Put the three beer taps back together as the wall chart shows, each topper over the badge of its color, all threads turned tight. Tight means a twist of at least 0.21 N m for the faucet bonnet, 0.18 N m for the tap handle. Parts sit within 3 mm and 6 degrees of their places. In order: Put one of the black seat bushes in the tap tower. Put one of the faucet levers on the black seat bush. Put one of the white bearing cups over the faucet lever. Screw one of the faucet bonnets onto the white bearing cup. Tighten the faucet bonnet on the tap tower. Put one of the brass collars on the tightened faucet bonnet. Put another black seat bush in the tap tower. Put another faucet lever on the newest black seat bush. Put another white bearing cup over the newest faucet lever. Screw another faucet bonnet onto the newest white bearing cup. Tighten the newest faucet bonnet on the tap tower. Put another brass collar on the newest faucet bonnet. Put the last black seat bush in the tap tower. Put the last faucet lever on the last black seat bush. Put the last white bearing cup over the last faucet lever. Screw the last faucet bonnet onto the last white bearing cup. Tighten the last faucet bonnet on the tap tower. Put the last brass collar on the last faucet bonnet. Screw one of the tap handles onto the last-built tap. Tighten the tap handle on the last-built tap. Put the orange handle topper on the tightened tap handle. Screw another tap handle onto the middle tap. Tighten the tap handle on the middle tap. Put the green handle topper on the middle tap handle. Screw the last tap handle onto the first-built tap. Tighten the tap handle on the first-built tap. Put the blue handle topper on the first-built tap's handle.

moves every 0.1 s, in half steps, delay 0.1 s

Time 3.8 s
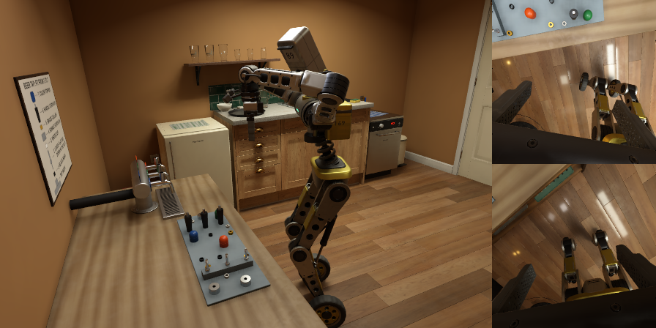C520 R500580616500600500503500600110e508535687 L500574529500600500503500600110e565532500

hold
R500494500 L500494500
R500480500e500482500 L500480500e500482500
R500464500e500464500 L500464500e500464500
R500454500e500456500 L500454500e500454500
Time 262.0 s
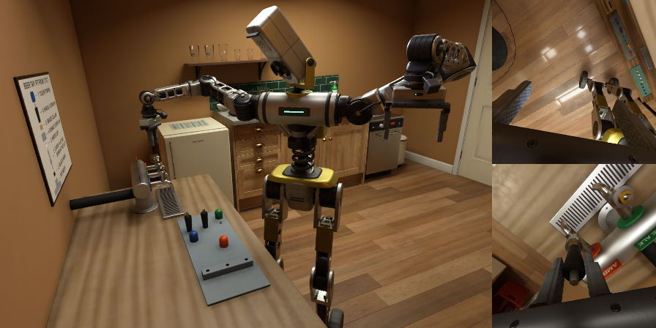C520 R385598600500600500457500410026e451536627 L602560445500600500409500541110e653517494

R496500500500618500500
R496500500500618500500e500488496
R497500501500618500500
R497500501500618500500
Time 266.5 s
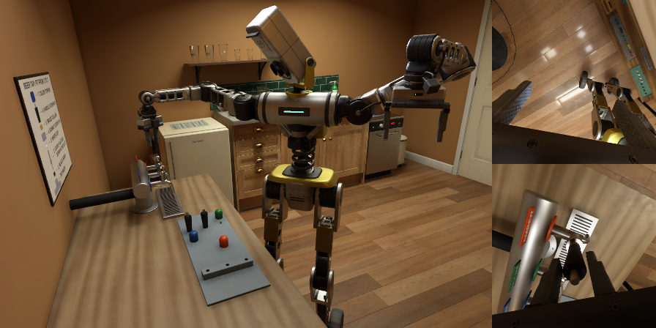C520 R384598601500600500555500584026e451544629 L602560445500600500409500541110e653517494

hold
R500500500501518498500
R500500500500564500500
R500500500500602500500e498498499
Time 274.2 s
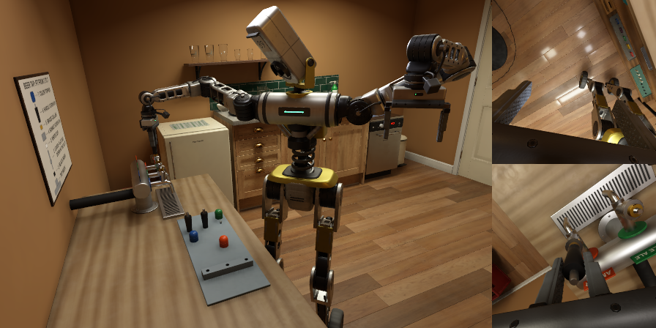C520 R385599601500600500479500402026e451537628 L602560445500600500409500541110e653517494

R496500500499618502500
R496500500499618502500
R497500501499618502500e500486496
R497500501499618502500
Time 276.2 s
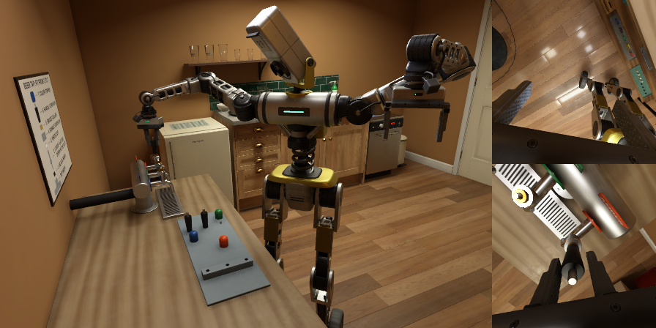C520 R384599601500600500400500492034e451533627 L602560445500600500409500541110e653517494

R500500500500384500500
R500500500500386500500
R500500500502386501500e500514504
R500500500500384500500
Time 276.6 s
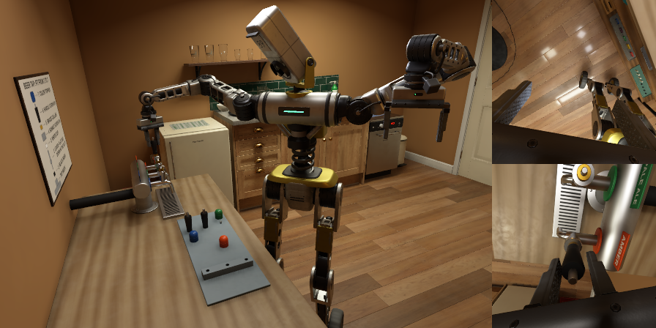C520 R384599601500600500442500419034e451537628 L602560445500600500409500541110e653517494

R500500500500384500500
R500500500500386500500e502516505
R500500500500386500500
R500500500500386500500
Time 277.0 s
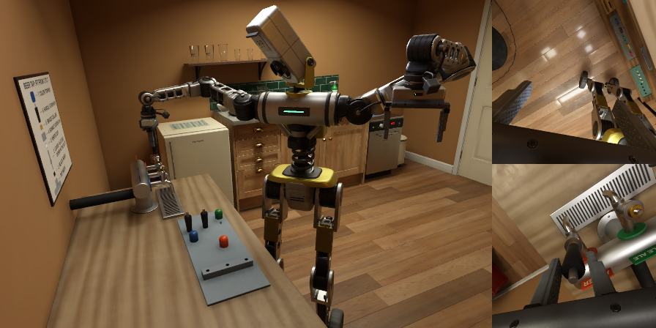C520 R384599600500600500525500403034e451540628 L602560445500600500409500541110e653517494

R500500500500386500500
R500500500500384500500e499512502
R500500500500384500500
R500500500500386500500
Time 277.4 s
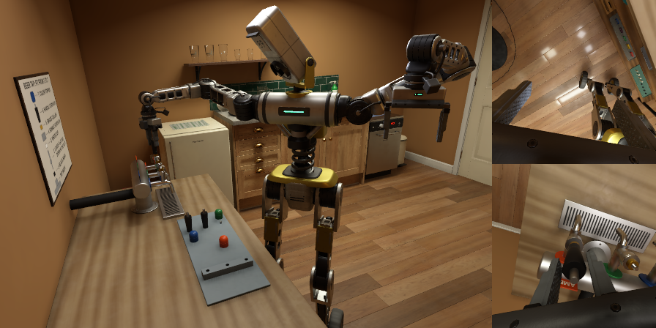C520 R384599601500600500591500458034e451541629 L602560445500600500409500541110e653517494

R500500500500386500500e499510502
R500500500500386500500
R500500500500384500500
R500500500500388500500e499512502
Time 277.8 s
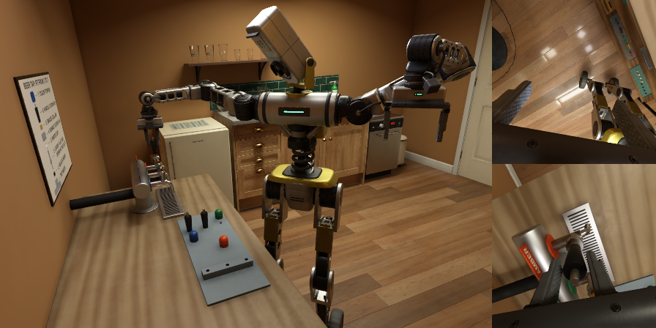C520 R384599601500600500591500542034e451543629 L602559445500600500409500541110e653517494

R500500500500424500500
R500500500500470500500
hold
hold
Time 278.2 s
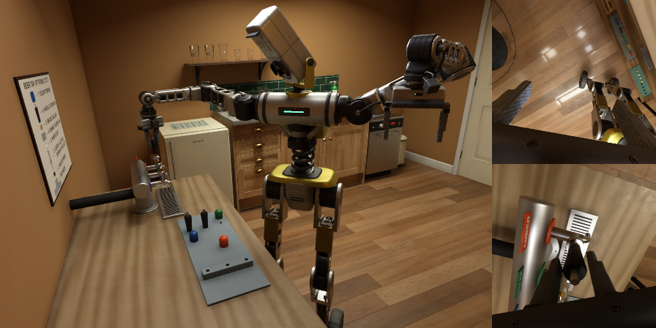C520 R384599601500600500563500578034e451544629 L602560445500600500409500541110e653517494

R500500500500500500466
hold
hold
hold
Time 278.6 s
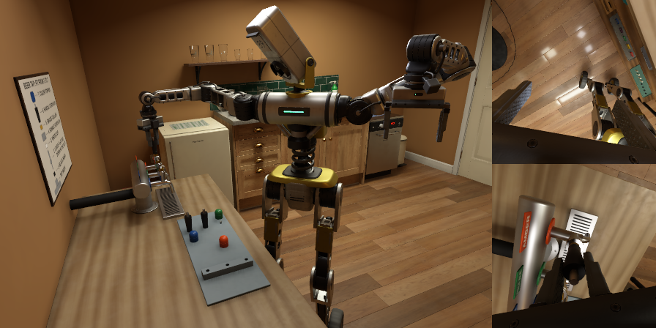C520 R385599601500600500563500578026e451544629 L602560445500600500409500541110e653517494

R498500499500518500500
R498500499500562500500
R498500499500598500500
R498500499500612500500e497494497
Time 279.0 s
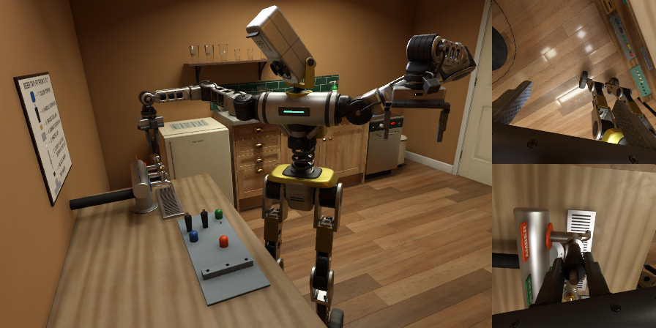C520 R385599601500600500589500545026e451543629 L602560445500600500409500541110e653517494

R498500499500614500500
R498500499500612500500
R498500499498612499500e502498501
R498500499498614499500
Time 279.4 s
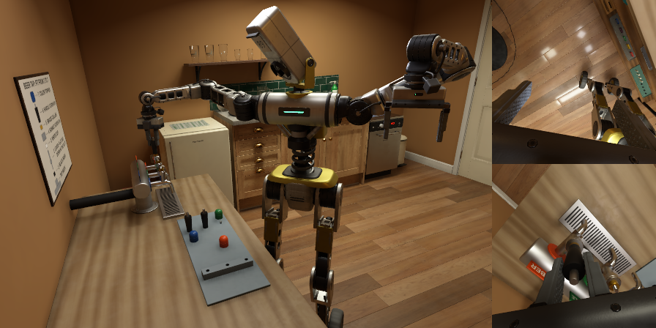C520 R385599601500600500593500462026e451541629 L602560445500600500409500541110e653517494

R498500499500614500500
R498500499500612500500e499490497
R498500499500612500500
R498500499500614500500
